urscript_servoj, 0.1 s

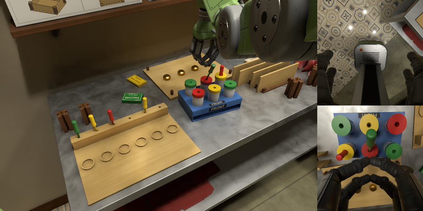R joints 64 39 12 51 134 128 28, 325 -709 165, 0 0 -100, 74 67 0, 0, tips 18 -6 144, 18 6 144, -18 6 144, -18 -6 144. L joints -31 -34 86 61 119 149 -120, 388 15 218, 0 0 -100, 0 -100 0, 126, tips 18 74 147, 18 -74 147, -18 -74 147, -18 74 147. Torso joints 812. Base. Camera 178 0 554, 34 -70 -63, -92 -39 -6
servoj([1.1238, 0.6843, 0.2018, 0.8966, 2.3420, 2.2319, 0.4822]) # right
rq_move(255) # right
set_thumb([0.018, -0.006, 0.144]) # right
set_index([0.018, 0.006, 0.144]) # right
set_middle([-0.018, 0.006, 0.144]) # right
set_ring([-0.018, -0.006, 0.144]) # right
servoj([-0.5332, -0.5866, 1.4999, 1.0598, 2.0782, 2.5998, -2.1016]) # left
rq_move(0) # left
set_thumb([0.018, 0.074, 0.147]) # left
set_index([0.018, -0.074, 0.147]) # left
set_middle([-0.018, -0.074, 0.147]) # left
set_ring([-0.018, 0.074, 0.147]) # left
set_torso([0.812])
set_base([0.000, 0.000, 0.0000])

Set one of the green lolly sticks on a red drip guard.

servoj([1.1231, 0.7031, 0.1398, 0.8739, 2.4125, 2.1169, 0.5530]) # right
rq_move(242) # right
set_thumb([0.018, -0.014, 0.146]) # right
set_index([0.018, 0.014, 0.147]) # right
set_middle([-0.018, 0.014, 0.147]) # right
set_ring([-0.018, -0.014, 0.147]) # right
servoj([-0.5322, -0.5892, 1.5011, 1.0616, 2.0784, 2.5999, -2.1025]) # left
set_base([0.000, 0.000, 0.0005])
